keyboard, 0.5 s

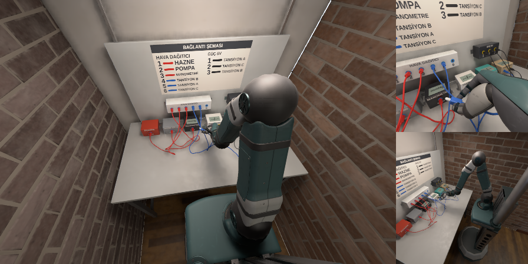R 41 622 533, -61 69 39, 58 5 81, 3, tips 16 32 124, 16 56 126, 7 44 63. Base. Head -7 50. Camera 811, 0 77 64, 100 0 0

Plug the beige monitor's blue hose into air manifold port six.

> x3 B 12 0 0.0
